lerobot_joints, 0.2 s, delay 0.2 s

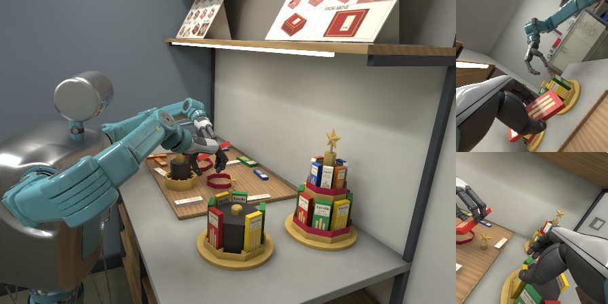R joints 138 46 -92 122 79 -58 78, 518 -63 219, 13 39 -91, 95 23 23, 36, tips 15 21 125, 21 72 126, 4 72 125. L joints 111 69 -74 114 125 -43 -39, 524 161 201, 35 -42 -84, -19 84 -50, 40, tips 15 -17 124, 21 -72 125, 4 -73 125. Torso joints 160. Base. Camera 527 -943 568, 5 95 -32, 100 -4 3
{"right_j1.pos": 137.8, "right_j2.pos": 46.3, "right_j3.pos": -92.4, "right_j4.pos": 122.2, "right_j5.pos": 79.2, "right_j6.pos": -58.4, "right_j7.pos": 78.1, "right_grip.pos": 37, "right_thumb_x.pos": 14.8, "right_thumb_y.pos": 21.2, "right_thumb_z.pos": 124.5, "right_index_x.pos": 21.3, "right_index_y.pos": 72.2, "right_index_z.pos": 126.0, "right_middle_x.pos": 4.3, "right_middle_y.pos": 72.1, "right_middle_z.pos": 125.4, "left_j1.pos": 110.5, "left_j2.pos": 68.8, "left_j3.pos": -74.0, "left_j4.pos": 114.4, "left_j5.pos": 124.9, "left_j6.pos": -42.8, "left_j7.pos": -38.6, "left_grip.pos": 42, "left_thumb_x.pos": 15.0, "left_thumb_y.pos": -17.0, "left_thumb_z.pos": 124.2, "left_index_x.pos": 20.7, "left_index_y.pos": -71.9, "left_index_z.pos": 124.9, "left_middle_x.pos": 3.9, "left_middle_y.pos": -72.7, "left_middle_z.pos": 124.6, "t1.pos": 160.0, "forward.pos": 0.0, "left.pos": 0.0, "turn_left.pos": 0.0}

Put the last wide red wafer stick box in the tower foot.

{"right_j1.pos": 134.9, "right_j2.pos": 50.8, "right_j3.pos": -90.6, "right_j4.pos": 119.8, "right_j5.pos": 91.3, "right_j6.pos": -47.8, "right_j7.pos": 52.8, "right_grip.pos": 38, "right_thumb_x.pos": 14.8, "right_thumb_y.pos": 21.3, "right_thumb_z.pos": 124.5, "right_index_x.pos": 21.3, "right_index_y.pos": 72.2, "right_index_z.pos": 125.9, "right_middle_x.pos": 4.3, "right_middle_y.pos": 72.2, "right_middle_z.pos": 125.3, "left_j1.pos": 110.0, "left_j2.pos": 63.9, "left_j3.pos": -71.5, "left_j4.pos": 115.6, "left_j5.pos": 133.4, "left_j6.pos": -47.1, "left_j7.pos": -54.6, "left_grip.pos": 27, "left_thumb_x.pos": 15.3, "left_thumb_y.pos": -27.9, "left_thumb_z.pos": 122.7, "left_index_x.pos": 20.4, "left_index_y.pos": -64.7, "left_index_z.pos": 123.3, "left_middle_x.pos": 4.1, "left_middle_y.pos": -69.6, "left_middle_z.pos": 123.9, "t1.pos": 159.7, "forward.pos": 0.0, "left.pos": 0.0, "turn_left.pos": 0.0}
